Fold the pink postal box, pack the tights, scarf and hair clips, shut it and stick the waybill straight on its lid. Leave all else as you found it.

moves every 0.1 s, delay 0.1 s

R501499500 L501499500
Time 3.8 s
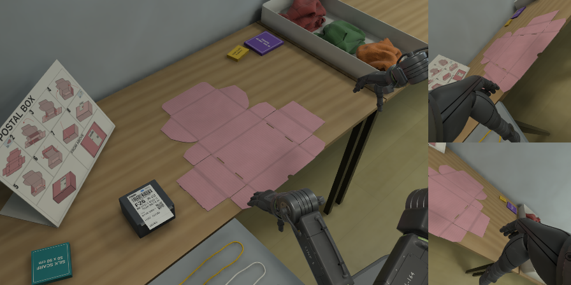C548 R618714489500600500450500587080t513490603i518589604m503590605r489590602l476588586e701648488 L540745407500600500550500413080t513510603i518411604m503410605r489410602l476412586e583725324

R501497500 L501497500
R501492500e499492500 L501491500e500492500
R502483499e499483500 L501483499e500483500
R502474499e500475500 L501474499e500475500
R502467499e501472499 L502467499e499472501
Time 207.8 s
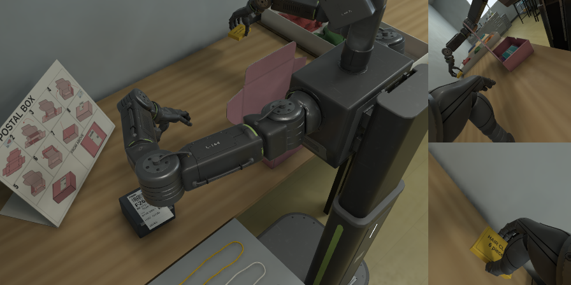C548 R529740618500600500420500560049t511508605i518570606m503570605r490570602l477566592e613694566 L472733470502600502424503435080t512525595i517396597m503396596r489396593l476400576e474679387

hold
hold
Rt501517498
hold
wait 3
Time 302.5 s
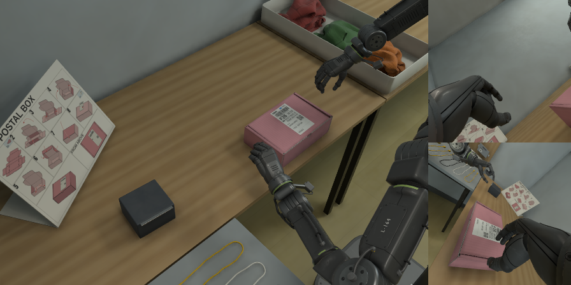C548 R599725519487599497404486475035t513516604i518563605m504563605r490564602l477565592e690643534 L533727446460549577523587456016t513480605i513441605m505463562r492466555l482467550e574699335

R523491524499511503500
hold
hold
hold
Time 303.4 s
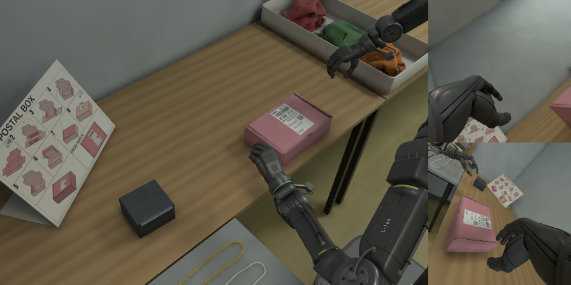C548 R606722527483598498402483487035t513516604i518563605m504563605r490564602l477565592e697641533 L533727447460550577523587456016t513480605i513441605m505463562r492466555l482467550e574699335

hold
hold
hold
hold
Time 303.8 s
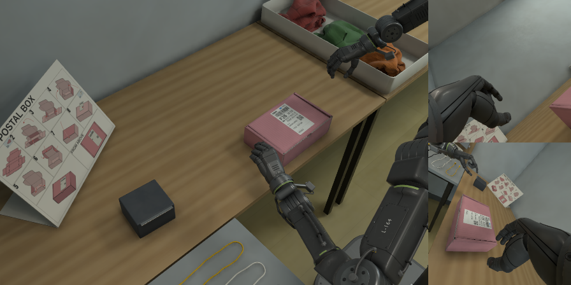C548 R606722527483598498402483487035t513516604i518563605m504563605r490564602l477565592e698641533 L534726446460550577523587456016t513480605i513441605m505463562r492466555l482467550e575699335

hold
L501499499
hold
hold
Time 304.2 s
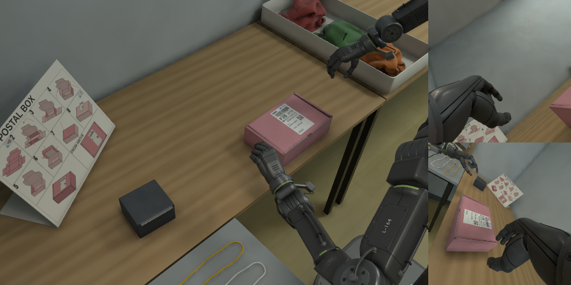C548 R606722527483598498402483487035t513516604i518563605m504563605r490564602l477565592e698641533 L534726446459550577523587456016t513480605i513441605m505463562r492466555l482467550e575699335

hold
hold
hold
hold
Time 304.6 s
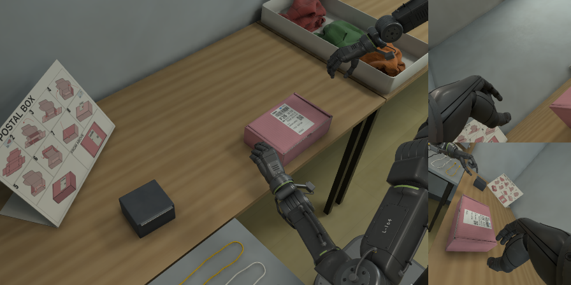C548 R606722527483598498402483487035t513516604i518563605m504563605r490564602l477565592e698641533 L534726446460550577523587456016t513480605i513441605m505463562r492466555l482467550e575699335

done
